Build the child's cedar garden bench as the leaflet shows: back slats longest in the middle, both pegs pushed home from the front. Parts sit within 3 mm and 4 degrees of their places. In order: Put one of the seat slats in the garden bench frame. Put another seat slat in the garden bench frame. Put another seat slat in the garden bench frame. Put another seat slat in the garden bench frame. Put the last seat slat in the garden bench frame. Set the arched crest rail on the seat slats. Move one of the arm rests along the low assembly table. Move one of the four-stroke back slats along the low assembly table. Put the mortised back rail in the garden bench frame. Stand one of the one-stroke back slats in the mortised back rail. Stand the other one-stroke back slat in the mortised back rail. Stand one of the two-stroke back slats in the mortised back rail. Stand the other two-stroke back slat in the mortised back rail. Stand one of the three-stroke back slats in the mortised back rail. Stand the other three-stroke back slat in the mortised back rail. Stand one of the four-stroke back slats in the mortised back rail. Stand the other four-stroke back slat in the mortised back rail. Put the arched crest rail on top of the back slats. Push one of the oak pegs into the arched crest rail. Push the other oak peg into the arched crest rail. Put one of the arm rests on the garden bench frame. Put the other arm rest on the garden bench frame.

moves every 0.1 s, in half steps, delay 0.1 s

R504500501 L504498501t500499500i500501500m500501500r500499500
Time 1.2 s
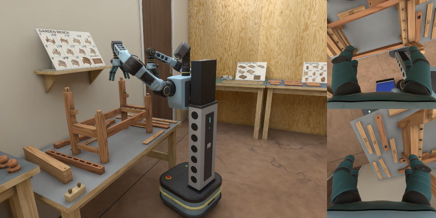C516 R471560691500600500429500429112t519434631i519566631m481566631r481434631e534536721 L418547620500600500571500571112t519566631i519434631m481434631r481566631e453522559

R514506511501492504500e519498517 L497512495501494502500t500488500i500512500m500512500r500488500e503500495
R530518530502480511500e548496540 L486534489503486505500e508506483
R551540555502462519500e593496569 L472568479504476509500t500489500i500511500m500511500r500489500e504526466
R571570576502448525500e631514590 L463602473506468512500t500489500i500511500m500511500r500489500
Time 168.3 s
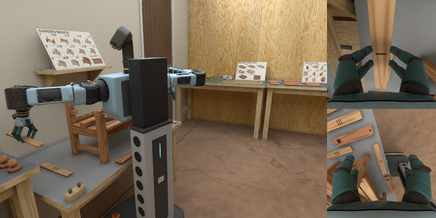C516 R501592644500600500572500431112t519434631i519566631m481566631r481434631e555548591 L299614522488599501544504590034t518524630i519474631m481475631r481524631e346546459

L580340555506492520500
L577338549509494525500
L574332536513494532500
L570330525516496537500
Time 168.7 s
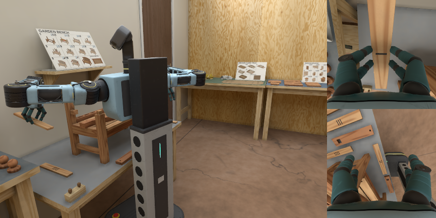C516 R501592644500600500572500431112t519434631i519566631m481566631r481434631e555548591 L311590531476597504540506592034t518524630i519474631m481475631r481524631e347542456

L562332506521496542500
L551342491525498545500
L538362478525498545500
L527386473523498542500
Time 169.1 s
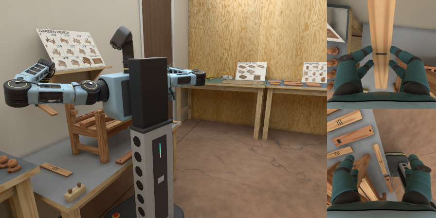C516 R501592644500600500572500431112t519434631i519566631m481566631r481434631e555548591 L319568533458590513537504593034t518524630i519474631m481474631r481524631e349540453

L516424477
L508458485509500516500
hold
hold
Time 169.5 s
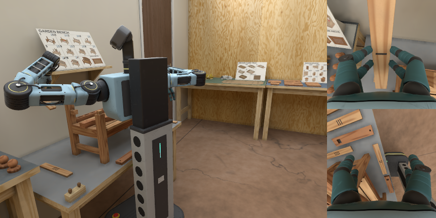C516 R502592644500600500572500431112t519434631i519566631m481566631r481434631e555548591 L322553530442579521536502593034t518524630i519474631m481474631r481524631e352541449

hold
L502498499
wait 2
B497500497
B486501488
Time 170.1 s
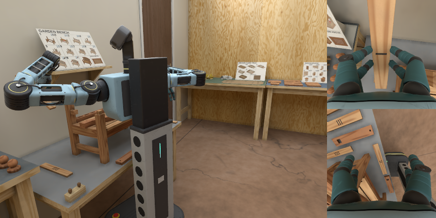C516 R501592644500600500572500431112t519434631i519566631m481566631r481434631e555548591 L322552530442578521536502593034t518524630i519474631m481474631r481524631e353542449

B471501476
B457503463
B446504454
B439505448
